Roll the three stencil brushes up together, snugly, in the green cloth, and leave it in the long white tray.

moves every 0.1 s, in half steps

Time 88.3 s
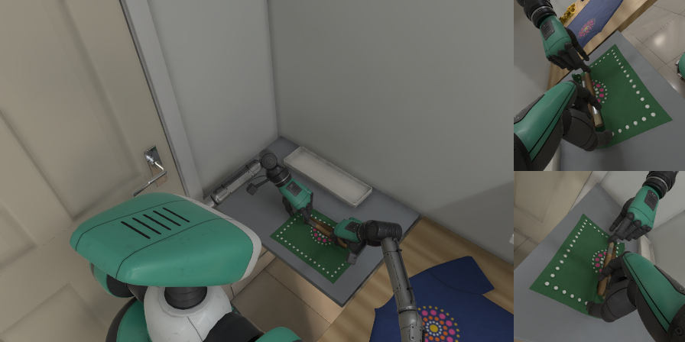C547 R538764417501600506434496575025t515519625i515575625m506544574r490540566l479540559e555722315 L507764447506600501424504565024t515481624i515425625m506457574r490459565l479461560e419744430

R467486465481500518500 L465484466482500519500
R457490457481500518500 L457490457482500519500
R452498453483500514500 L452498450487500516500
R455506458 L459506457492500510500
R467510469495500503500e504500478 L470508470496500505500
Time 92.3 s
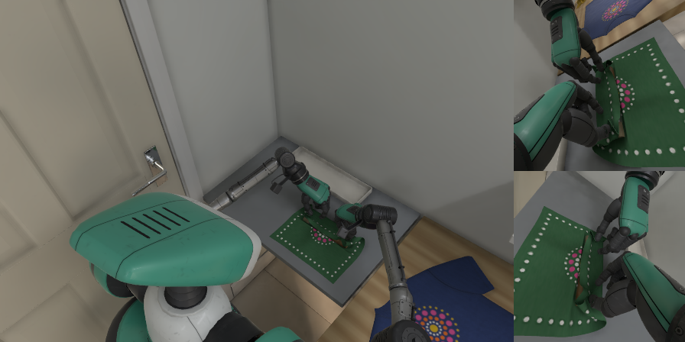C547 R541765432497600501453498588009t515530624i515564625m506543574r490540566l479539560e552720328 L522764450501600497411503546010t515471624i515435626m506457574r490459566l479461560e430740430

R481500482500500500500 L482498481
R482500481503500498500 L481502482502500499500
R481502479 L481502482505500497500
R479502480503500498500 L481502479504502495500
R481502482504500495500 L481502479502502496500
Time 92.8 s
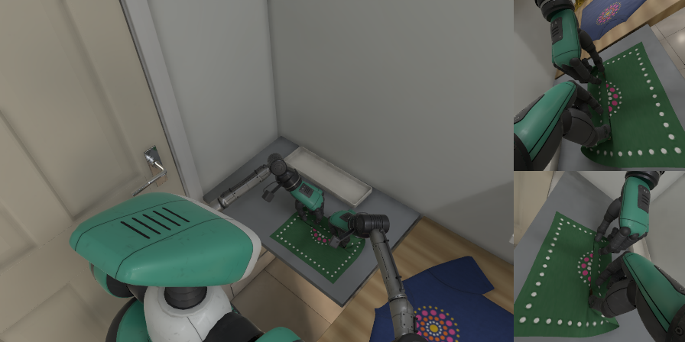C547 R535765426499600504453496588009t515529624i515564625m506543574r490540566l479539560e554722322 L517765445504600500412504547010t515471624i515435626m506457574r490459566l479461560e424744428

R483502482504498495500 L483502482503500498500
R488500489 L491500489
L495500496
L498500501500500500500
R500500500
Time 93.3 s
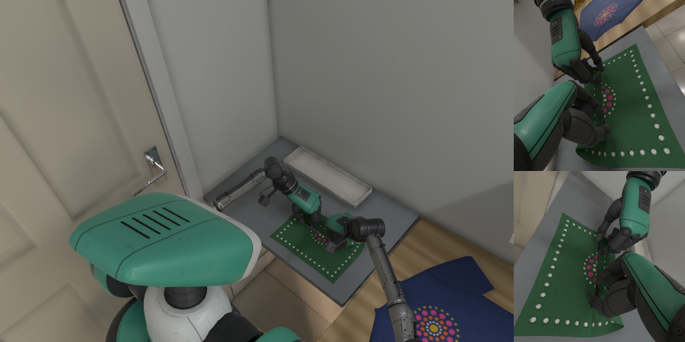C547 R534766425501600505452496588009t515529624i515564625m506543574r490540566l479539560e554722319 L515765443505600501412504547010t515471624i515435626m506457574r490459566l479461560e420746427

R499498498t500497500i500503500 L499498498t500503500i500498500
R497496488498494501500t500493500i500507500 L489496495498506501500t500507500i500494500
R493492478498488504500 L478494493495514503500
R487488463494480506500 L463490488494520506500
R483488449491474508500 L450488483492524510500
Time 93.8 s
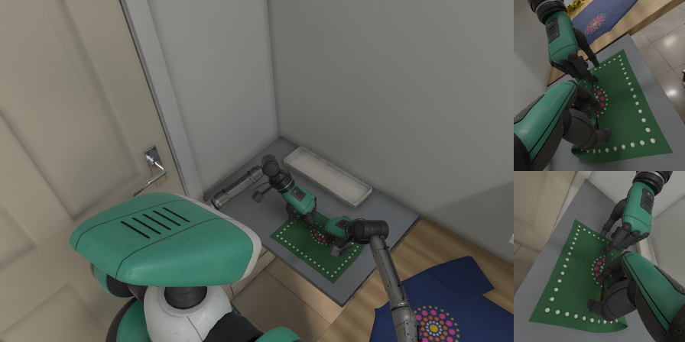C547 R532764418498600502443497582019t515523624i515571625m506543574r490540566l479539560e555722316 L509763441502600498417503556020t515478624i516429626m506457574r490459566l479461560e419745428

R477494436488476511500e510492472 L437494475489524512500
R472500430486482512500 L431500472487518513500
R476504439488490511500 L440506475489510512500
R483508456491496508500 L456508481491504508500
R490506478 L479506490
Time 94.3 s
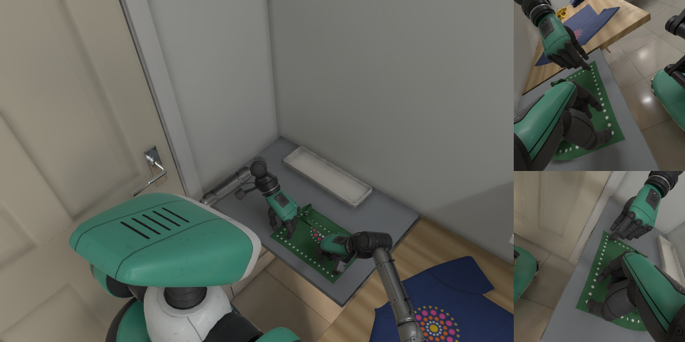C547 R526765403490599492434499575020t515522624i515571625m506543574r490540566l479539560e557722308 L494764434492599489424501565020t515478624i516429626m506457574r490459566l479461560e410746428

R498502494497500502500 L493502497
hold
L500500500
R497502499 L500502500
R497514499 L498514501
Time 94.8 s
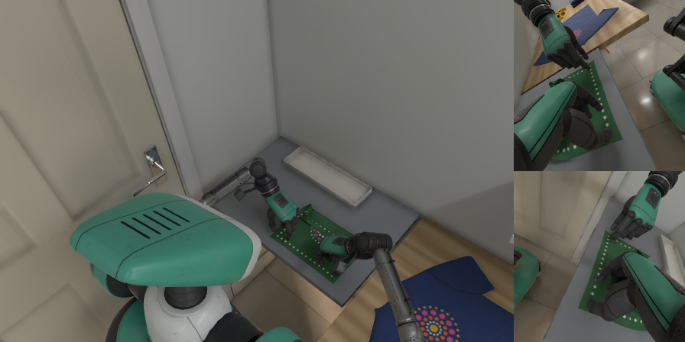C547 R525765403489599491434499575020t515522624i515571625m506543574r490540566l479539560e557722308 L494765434492599489424501565020t515478624i516429626m506457574r490459566l479461560e410746428

R498526501 L497526502
R500530500 L497530502
R500526500 L500524500
R500514500 L499514498
L499506498
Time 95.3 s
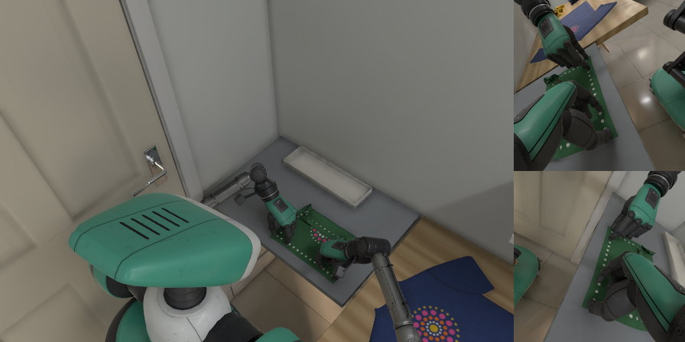C547 R525770403489599492434499575020t515522624i515571625m506543574r490540566l479539560e556724308 L493770434492599489424501565020t515478624i516429626m506457574r490459566l479461560e408747427

Li499500500
hold
Rt500503500i500497500 Lt500497500i499503500
R498508501t500505500i500495500 L502506499t500495500i500505500
R497508502 L503506498497500499500i500506500
R495508503501500502500t500505500i500495500 L503506498t500496500i500506500
R495508503t499505500i500494500 L504506495t500496500i500507499
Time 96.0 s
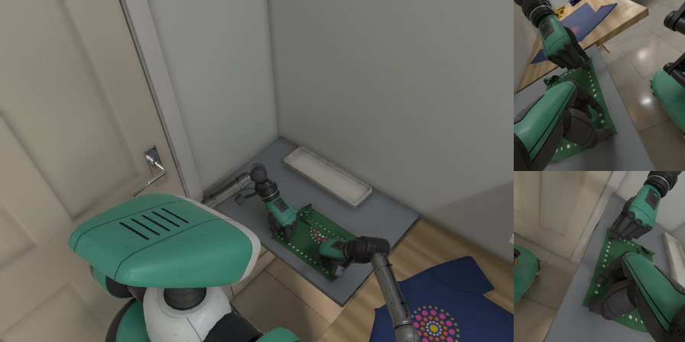C547 R525770404489599492434499575016t516524625i515567626m506543574r490540566l479539560e556724308 L494770434493599488424502565014t515474624i515433626m506457574r490459566l479461560e409747427

R495508503i500494500 L504506495i501507499
R494508506501500502500t499506500i500494500 L505506497499500498500t500496500i501506500
R494508506t500507500i501494500 L505506497t499496500i500504500
R495508503502500503500t500507500i501494500 L504506495496500498500t499496500i500504500
R495510503t500508499i501494500 L504506495496498498500t499496500i500505500
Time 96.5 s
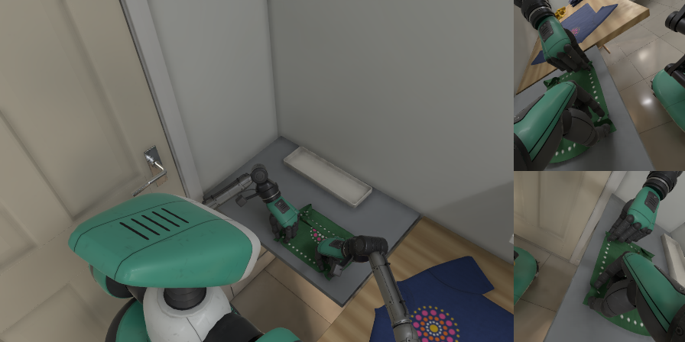C547 R524770405488599493434498575008t515528625i516558626m506543574r490540566l479539560e555725309 L495770433494599488424503565005t515470624i516442625m506457574r490459566l479461560e409748426

R495510503503500505500t500508499i501494500 L504506495496498498500t500496500
R495510503503502505500t500508499i501494499 L505506497495500496500t500496500i501505500
R498508504505502504500i501493499 L505506497495500496500t500496500i501506499
R497508502t499505500i500494499 Lt500496500
Rt499505500 Lt499497500i500505499
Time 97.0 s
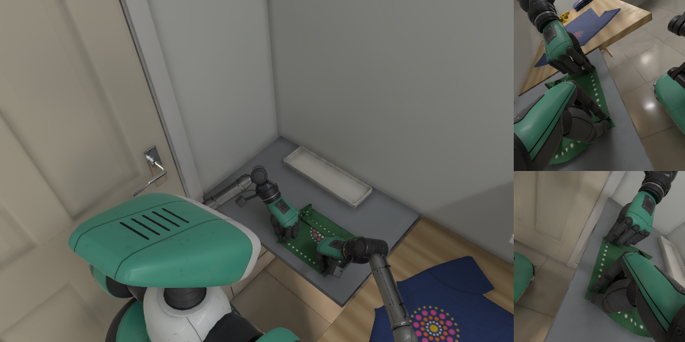C547 R523770406486599496435494576000t516536625i517550625m506543574r490540566l479539560e555725308 L496770432496599485424507564000t516463624i517448625m506457574r490459566l479461560e409748425

Rt499506500 Lt499497500
Rt500505498l500500499 Lt499496500
Rt500512495i502489496m500500497r500501498l500500498 Lt499499500i500502500
Rt501518493i503482493r500500497l501500497 Lt500492497i501509497m501500499r500500499l500500499
R500506500t501519493i503482492m500500497r500500497 L502506499t501485495i503516494m501500497r500500497l500500497
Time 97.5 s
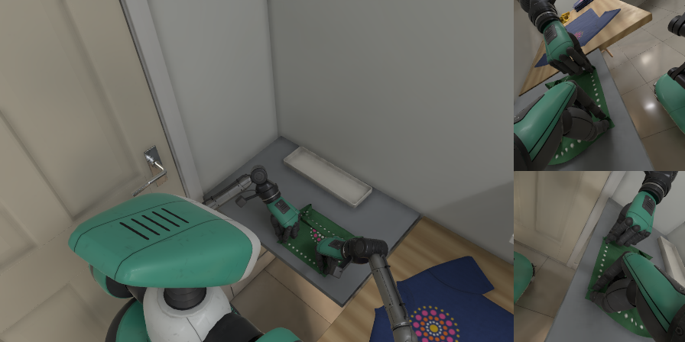C547 R523770406486599496435494576000t516537625i517550625m506543572r490540564l479539558e555726308 L496770432496599485424507564000t516463625i517449626m506457574r490459566l479461559e409748425

R498496501m500500497r500500497l501501497 L501496497500500500500t501482493i503519492
R498484501499500498500t501520493i502482492m500500497r500500497 L501482497503500501500m500500497r500500497
R497470499499500496500m500500497r500500497l500500498 L501468497506500501500t500481493i501519492m500500497r500500497l501499498
R496464498499498496500t500514496i501487495m500500497r500500497l500500498 L499462496m500500497l501499498
R496466501499498496500t500510497i501491497m500500497l500500498 L499468496503502501500m500500497r500500497l501499498
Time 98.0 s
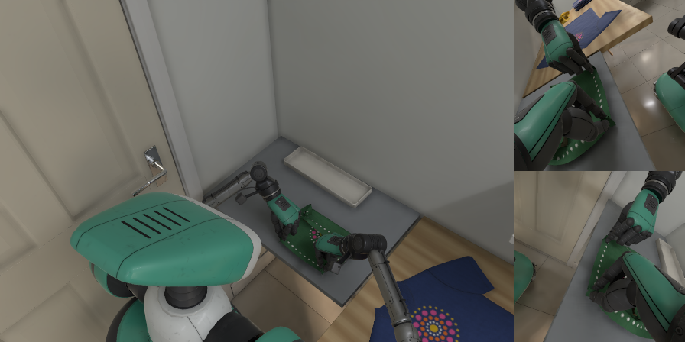C547 R522765406488599495434496575000t516537625i518550625m506544568r490540560l479540554e556724309 L496764431496599488424504565000t516463625i518450625m507457569r490459561l479460555e410747427

R497472502t500511497m500500497r500501497l500501498 L501474497504502502500t500480493i502519491m500500497r500500497l500500498
R498484501499500498500m500500497l500501498 L500484500m500500497l500500498
Rm500501498 L500494500t501480493m500500497r500499497l500500498
Ri501490496r499501499l500501499 Ll500499498
Rr499502499 Lm500499498
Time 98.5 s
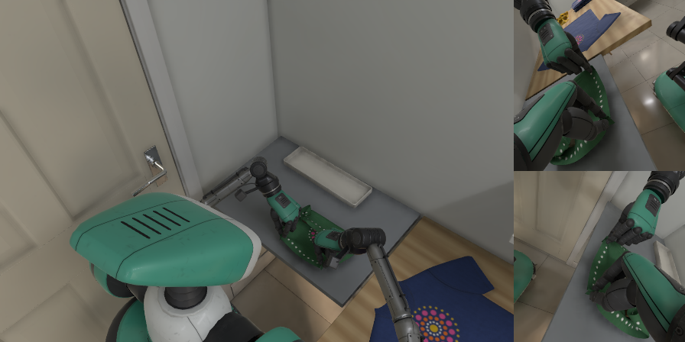C547 R522761406490599495434497575000t515536625i517549625m506544564r490541557l478541552e556722310 L496761431494599490424503565000t516462624i517448626m507457564r491459557l479459552e411746428

Rt500512496 Li503521491r499499499l500499499
hold
R503498501 L501498502m500499499r499499499
R511488509 L511488512502500499500r500499499
R523476523502500499500e505484518 L523476523502500496500
R536466536504500495500 L536466536502500496500
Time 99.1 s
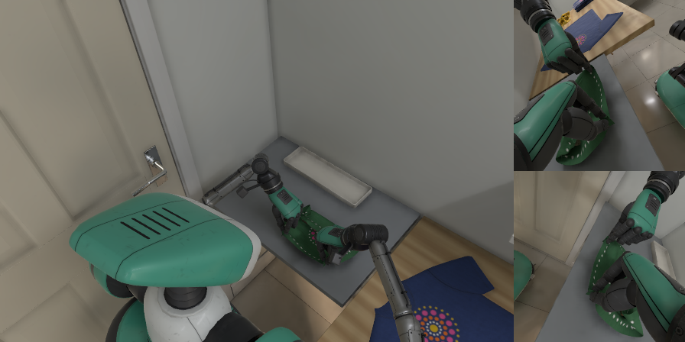C547 R524759408490599495434497575000t515536625i517549625m506544564r490543556l478542551e557721312 L498758434496599490424503565000t516462625i517449626m507455563r490457556l478458551e414745429

R547462545504500495500 L544462548505500497500
R553468551504500495500 L551468555507500496500
R556480554504500495500t501514496i502490496 L554480555504498495500
R557492556505500497500 L556492554504498495500
R556502554507500496500t501515495i502488495 L553502554507500496500
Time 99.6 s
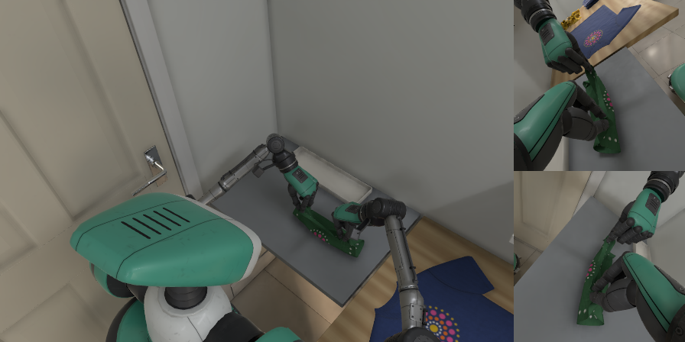C547 R539752422494600499434497575000t515536625i518549625m506545564r490543556l478542551e555716324 L512751448499600494424503565000t516462625i517449626m507455563r490457556l478458551e428736435

R548514547t501517495i502486495m500501499 L547516548505500497500
R541524540504500495500t501519494i502485494 L539524541504500495500
R534530533t501520493i503483493 L532530534
R528532527502502496500t502521492i503480491 L526532528503500498500
R524532525502502496500 L525534527503500498500
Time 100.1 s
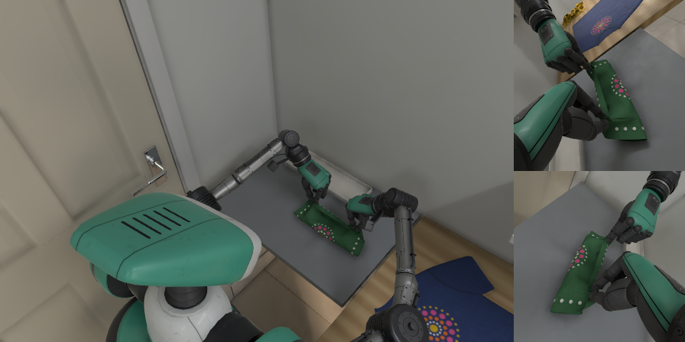C547 R549758433497600501434497575000t516537625i518550625m506545563r490543556l478542551e550716336 L523758459501600496425503566000t516462625i517449626m507455563r490457556l478458551e438729435

R523532523t501519493i502483492r500501499l500500499 L523532523503500498500
R519528518t501513496i502488495 L518528519
R514522514502500499500t501511497i502489496 L512524514
R507512507i501489496l501500500 L507512507
R501504502m500499501r500500501l501500501 L503504501
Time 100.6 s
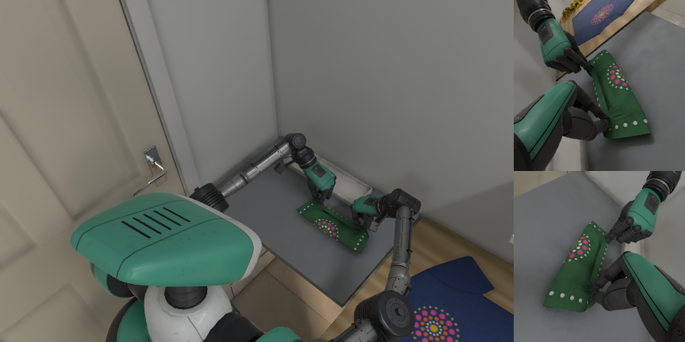C547 R554765438497600502434497575000t516538625i518551626m506545563r490543556l478542551e546715342 L527765463502600497425503566000t516462625i517449626m507455563r490457556l478458551e444726435

hold
hold
hold
Li503520491
Rt501507497i501495498m500500502r500499502l500500501 Lt501488496i502512495m500501503r500501502l500501501
Rt500498499i499507501m500500506r500498505l500499503 Lt500500498i499497499m500502507r500501503l501503503
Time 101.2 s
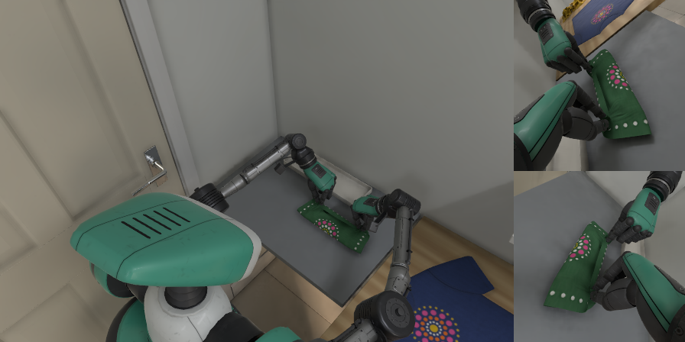C547 R554766438498600502434497575000t515537625i517550625m506544564r490543557l478542552e546716342 L527765463502600498425503566000t516462625i517448626m507455563r490458556l478458551e444726435

Rt500492499i498515501r500498508l500499505 Lt499509500i497487500m500501507r500502508l501502507
Rt500492499i497519501m500500506r500498506l500499504 Lt499511500i497486499m500500506r500501505
Ri498515500m500500505r500499504 Lt499510501m500500506l500500504
Rt500497500i499505499m500499504l500500502 Lt500504500i500496500m500501503r500500502l500500502
Ri500499499m500500502r500500501 Lm500500502
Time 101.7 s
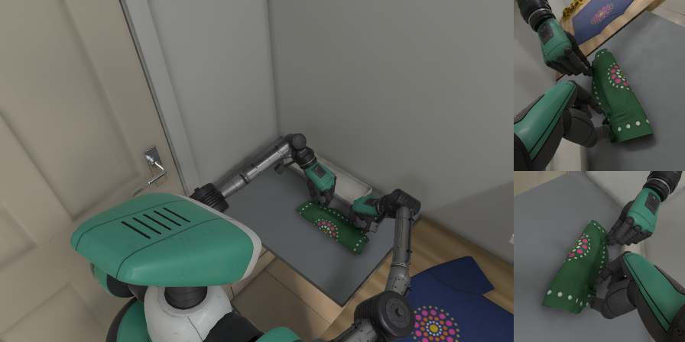C547 R554766438498600502434497575012t515528624i515568626m506544573r490540565l478540557e546716342 L527765463502600498425503566011t515472624i515434625m507457574r490459563l479461558e444726435

R500496500m500499501r500500501 L500496500r500500502
R499484498 L499484498r500500502
R495470496l500499501e512486489 L497470495
R482470488 L489470481
R468476478l501499501 L479476466
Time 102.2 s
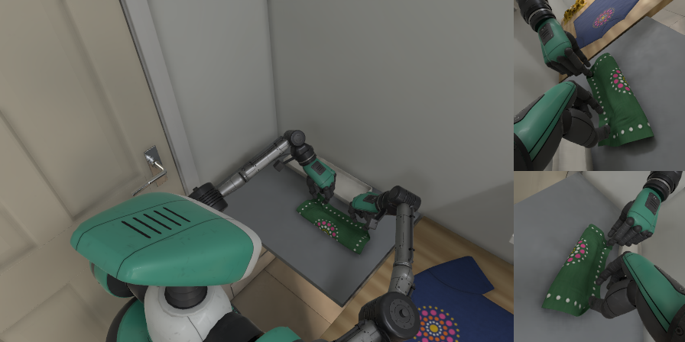C547 R552761437498600503434497575011t515528624i515565625m507543574r490540566l478540559e548714340 L526760462502600498425503566011t515472624i515434625m507457574r490460566l479461559e442727435

R465486473 L477486462
R471490478 L481490467
R482496488 L489496481
hold
hold
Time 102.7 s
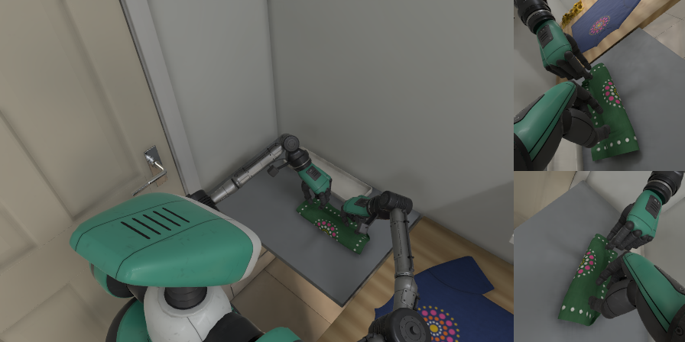C547 R546758432498600503434497575011t515528624i515565625m507543574r490540566l479539559e551716333 L522758455502600498425503566011t515472624i515434625m507457574r490460566l479461559e436732434

hold
hold
hold
hold
R505494479t500494500i500506500 L501498497500492500500t500506500i500494500
R512488453t500489500i500512500 L504496495500484500500t500512500i500488500
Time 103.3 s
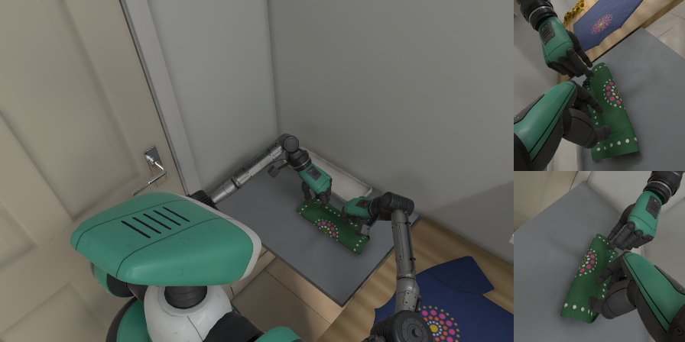C547 R547758429498600503434497575015t515525624i515568625m507543574r490540566l479539559e552716331 L523758455502600498422503562016t515475624i515431625m507456574r490460566l479461559e436733434

R520482426t500484500i500516500 L504496492500476500500t500516500i500484500
R524476407t500486500i500514500 L508496490500470500500t500518500i500483500
R526474398e526490403 L507496488500466500500t500518500i500483500
R526474396e521486402 L508494490501464502500t500518500i500482500
R528474395e514484402 L508494490501464502500t501515500i500484499
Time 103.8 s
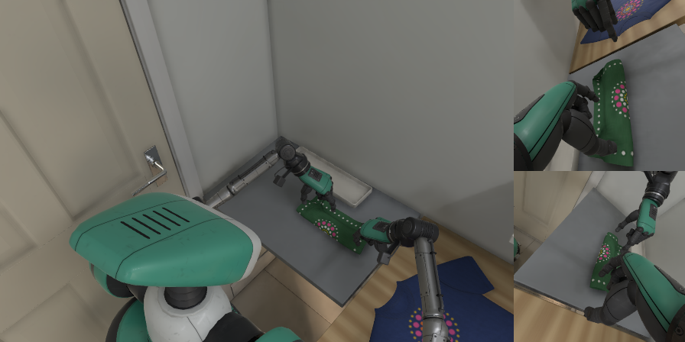C547 R554751404499600503434497575039t515510624i515584625m506543574r490540566l479539559e559715308 L525757453502600498407503537058t515502625i515403626m507456574r490460566l479461559e432737432

R528476395 L507496488500464500500t500513499i500488498
R527474397 L508496490500464500500
R525476404 L508496490501464502500
R521480423 L507494488501466502500
R515486447 L508494490501466502500
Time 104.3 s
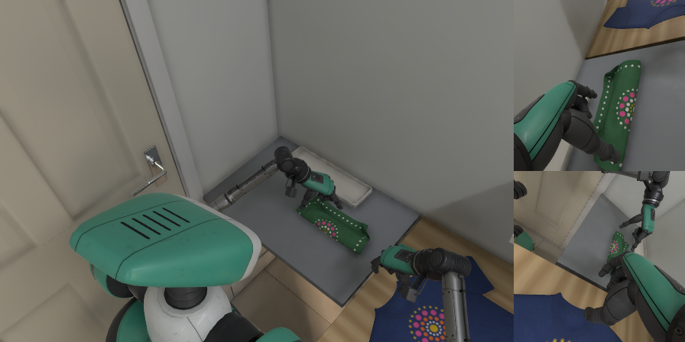C547 R561745380498600503434497575039t515509624i515584625m506543574r490540566l479539559e559710284 L527755450502600499400502504071t515512623i515395624m507456574r490460566l479461559e429741430

R507492471 L508496490500464500500
L508496490500464500500
R500500500 L508496490501464502500
L509494489501464502500
L509494489501464502500
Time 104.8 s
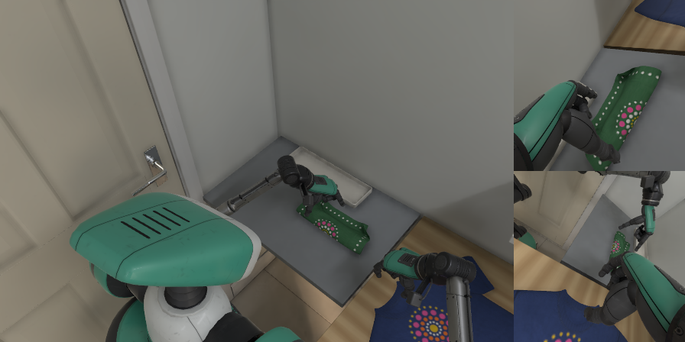C547 R562745378498600503434497575039t515509624i515584625m506543574r490540566l479539559e559709281 L529754447501600499405501470071t515512623i515395624m507456574r490460566l479461559e431744427

L508494490501466502500
L508494490501466502500
L506496491501468502500
L504496492502476499500
L504496495502482499500
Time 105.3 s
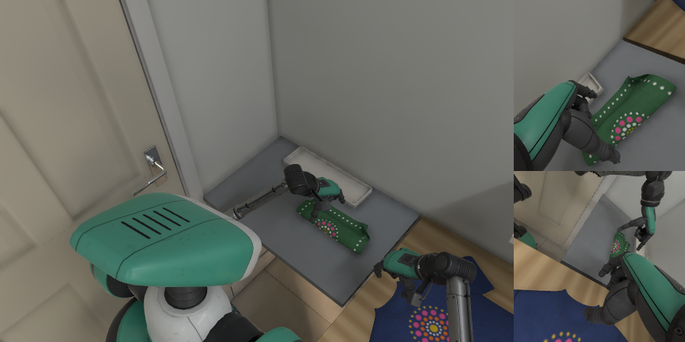C547 R562745378498600503434497575039t515509624i515584625m506543574r490540566l479539559e559709281 L531753445501600500417501445071t515512623i515395624m507456574r490460566l479461559e435745424

hold
hold
hold
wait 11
Li501499500m499500503
Li504499500m499496520
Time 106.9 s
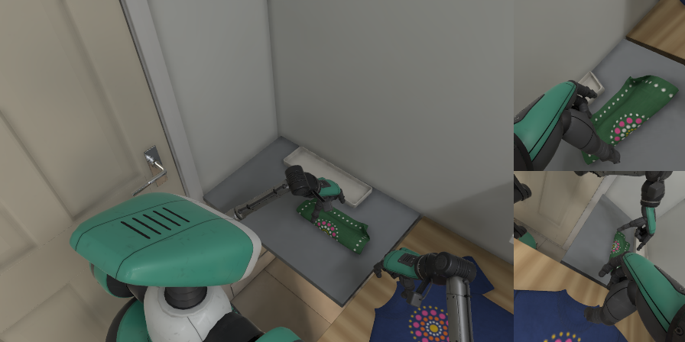C547 R562745378498600503434497575039t515509624i515584625m506543574r490540566l479539559e559709281 L531753445500600500418501443071t515512623i516395624m506457576r490460566l479461559e436745423

Li506499500m498475543
Li507499500m499451545
Lm499443529
Lm502466509
Lm502481500
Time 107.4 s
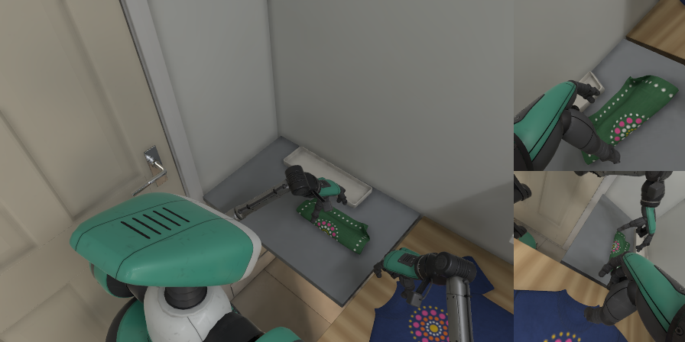C547 R562745378498600503434497575039t515509624i515584625m506543574r490540566l479539559e559709281 L531753445500600500418500443096t515512623i524394624m505400626r490460566l479461559e436745423

hold
hold
hold
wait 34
L504510495502492499500t500490501i500508501m500505500
L509524492504484495500i500509501m500506500
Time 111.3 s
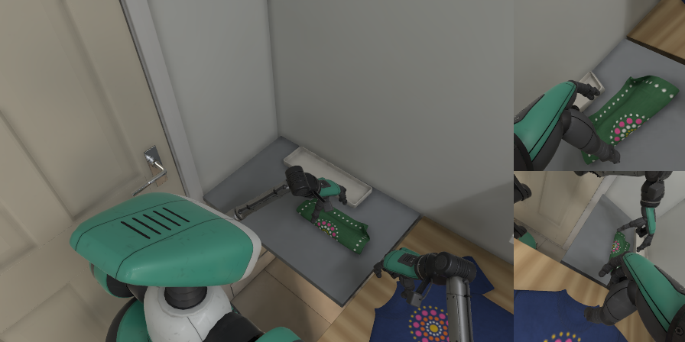C547 R562745378498600503434497575039t515509624i515584625m506543574r490540566l479539559e559709281 L531754445501600501419501441096t515510623i524396625m506395625r490460566l479461559e436745423

L512544489506482494500t500491501m500506500
L511558491506482494500t500493500i500506500m500506500
L507560493t500493500i500506500m500506500
L502552496t500494500i500506500m500506500
L500534500t500493500i500506500m500505500
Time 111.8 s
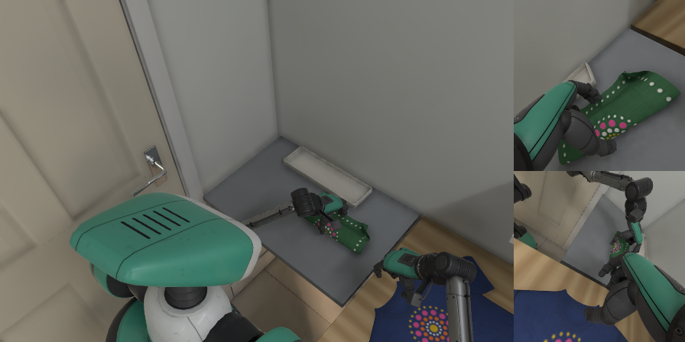C547 R562745378498600503434497575039t515509624i515584625m506543574r490540566l479539559e559709281 L534768443504600504427506432074t515496624i523408625m506405625r490460566l479461559e433750417

L499514503t500493500i500506500m500505500
Li500506500m500505500
L500502500t500494500i500506500m500505500
Lt500495500i500505500m500505500
L501502502t500495500i500505500m500505500
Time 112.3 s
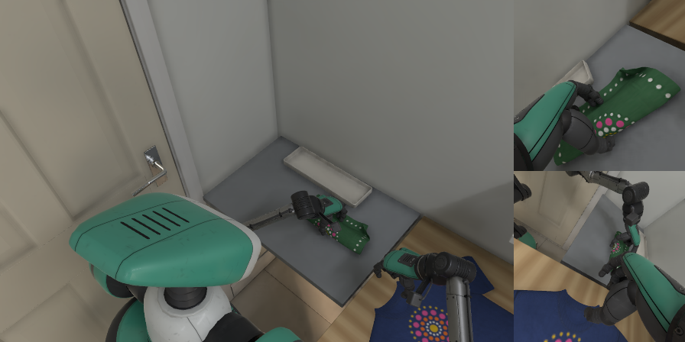C547 R562745378498600503434497575039t515509624i515584625m506543574r490540566l479539559e559709281 L534770443504600504427506432060t515491624i523418625m506413625r490460566l479461559e433750417

Lt500495500i500505500m500505500
L501502502i500505500m500505500
L501502502t500495500i500505500m500505500
Lt500495500i500505500m500505500
L501502502m500505500
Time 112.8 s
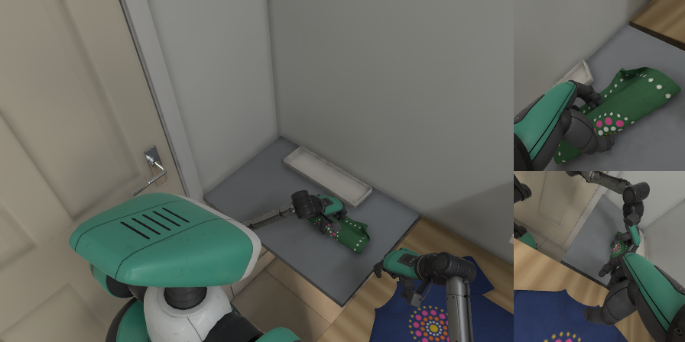C547 R562745378498600503434497575039t515509624i515584625m506543574r490540566l479539559e559709281 L534770443504600504427506432053t515489624i524422625m506420625r490460566l479461559e433750417

Li500505500m500505500
L501502502t500494500i500505500m500505500
Lt500499500i500502500m500505500
L501502502i500500499m500505500
Lm500505500
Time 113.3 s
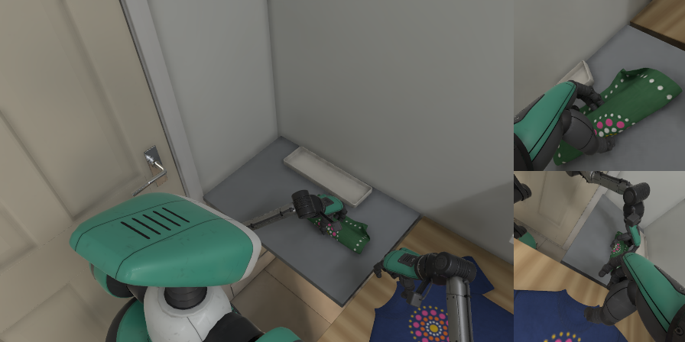C547 R562745378498600503434497575039t515509624i515584625m506543574r490540566l479539559e559709281 L534770444504600504427506432052t515491624i524424625m506425626r490460566l479461559e434750417

Lm500506500
Lm500506499
Lt500491500i500502500m500504498r500500499
Lt501484499i499506500m500507497r500500497l500500498
Lt501478498i499508499m500510497l501500497
Lr500500497
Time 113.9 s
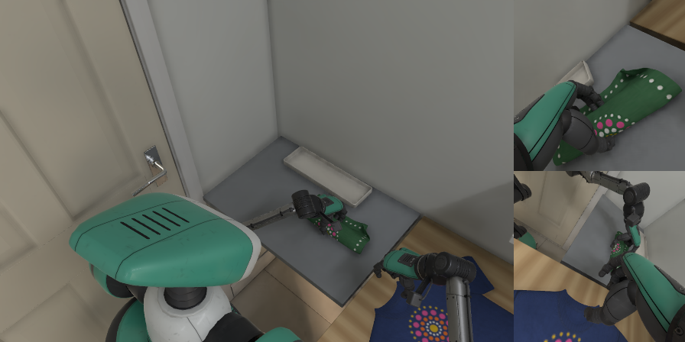C547 R562745378498600503434497575039t515509624i515584625m506543574r490540566l479539559e559709281 L534770444504600504427506432051t515491624i524425625m507425626r490460563l479461557e434750417

Lr500500497l501499498
Lt501480498i499508499m499510497r500500497l500500498
L500502500t501487498i500507499m500509498r500500497l500500498
Li500508499r500500497l500500498
Lt501486497m500510498l500499498
